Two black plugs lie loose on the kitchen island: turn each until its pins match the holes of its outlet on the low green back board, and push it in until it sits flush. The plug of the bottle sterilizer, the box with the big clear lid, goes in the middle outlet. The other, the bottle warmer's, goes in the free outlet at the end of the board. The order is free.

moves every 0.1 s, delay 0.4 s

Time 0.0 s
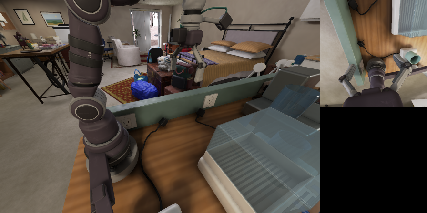C538 R517529318500600500550500413092e474493302

hold
R501503500500501500500
R505512500500504502500
R510530501500509505500
R514552502501516509500
R513574503503523513500
R506590505507530518500e539521492
R494597510511536522500
R480593518516541526500
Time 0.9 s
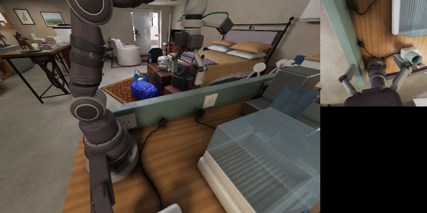C538 R519534318497600500545501411092e477495303

R469579526519543528500
R466559530519541527500
R470539529516535523500
R478522522512525517500
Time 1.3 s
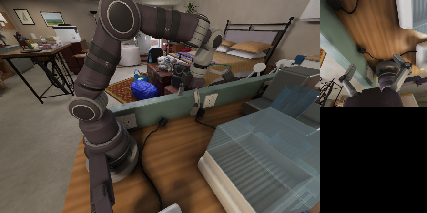C538 R520566321476596514506516401092e490502300

R488510513507515510500
hold
hold
hold
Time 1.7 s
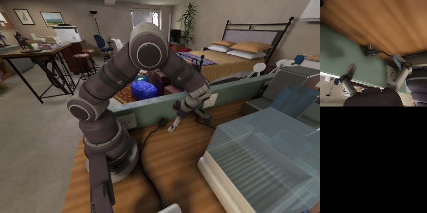C538 R511582329464584541465528411092e497511292

hold
R500500500500499500467
hold
hold
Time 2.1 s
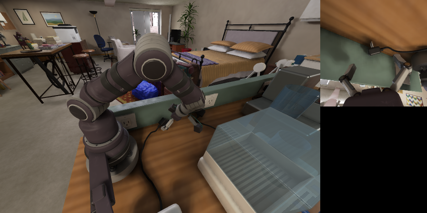C538 R509583331463580548455530416092e498512291

hold
hold
hold
hold
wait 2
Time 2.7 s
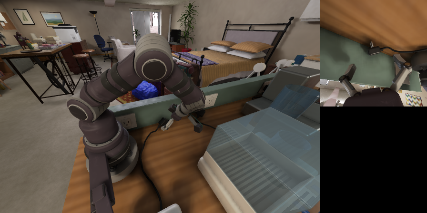C538 R509583331462580548456530415092e498512291

hold
hold
hold
R499502501
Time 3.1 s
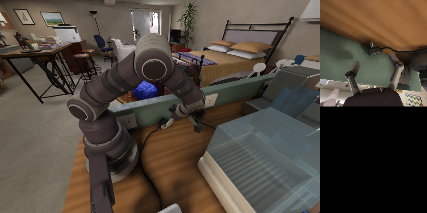C538 R509583331463580548456530415066e498512291

R497507502
R494513504
R492517507
R492517508
R494514508
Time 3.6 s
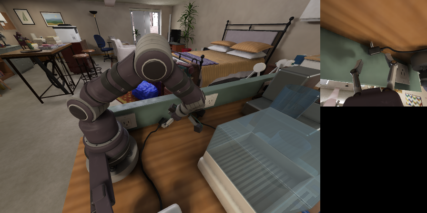C538 R509583331463580548456530415059e498512291

R496510506
hold
hold
hold
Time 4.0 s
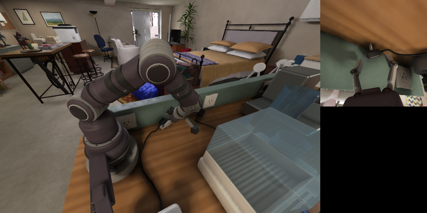C538 R507588333462580548456530415059e500515293

R499500500
hold
hold
R500500500500501500460
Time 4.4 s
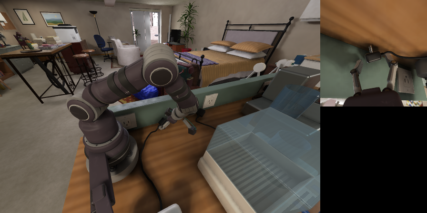C538 R506590334463580548456530415059e501516293

R500500500500501501460
R500500500500500500460
R500500500500500500500
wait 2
R500500500500500500460
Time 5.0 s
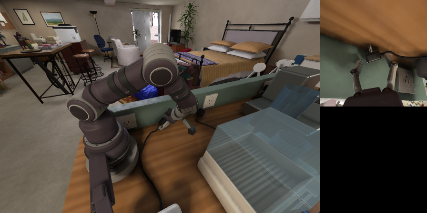C538 R506590334463579548455530416059e501516293

R500500500500500500460
R500500500500500500490
R500500500500500500490
R500500500500500500490
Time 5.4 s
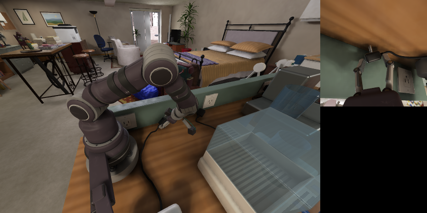C538 R506590334463580548455530416044e501516293

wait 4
R502494499502497498500
R503488498504493496500
R505484497507488493500
R506485496510485491500
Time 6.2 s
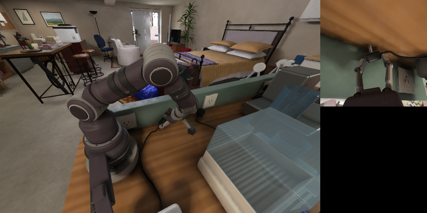C538 R506590334463580548455530416043e501516293

R507487495511483489500
R507489495512481488500
R506490495511481488500
R506491496511480488500
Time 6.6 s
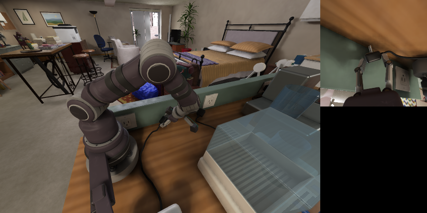C538 R507586334462579549466537414043e499514292

R505491496511480489500
R505492497511480489500
R505493497511480489500
R504493497511480488500
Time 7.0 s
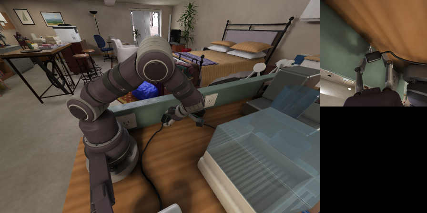C538 R509583332462577551490551415044e499513291

R504493497511480488500
R503492497511480488500
R504493497510480489500
R503493497510480489500
